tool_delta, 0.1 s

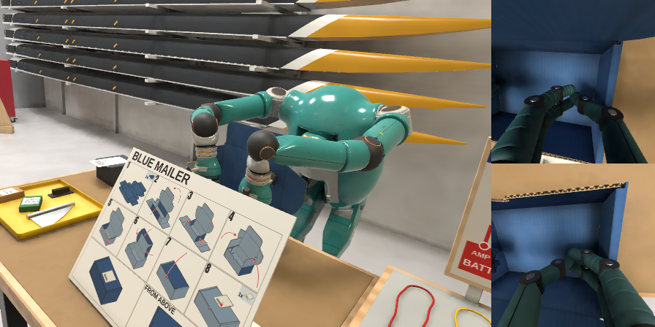R -64 407 866, 14 98 -13, -73 19 66, 0, tips 0 -7 145, 12 1 146, -12 1 146. L 52 404 761, -2 98 22, 74 16 -65, 0, tips 0 4 145, 12 -5 147, -12 -5 147. Base. Camera 465, 3 29 96, 99 -10 0

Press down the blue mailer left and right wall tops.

R501506507502499501500t500503499i500501500m500501500 L499505510502501499500t500500500i500502499m500503499
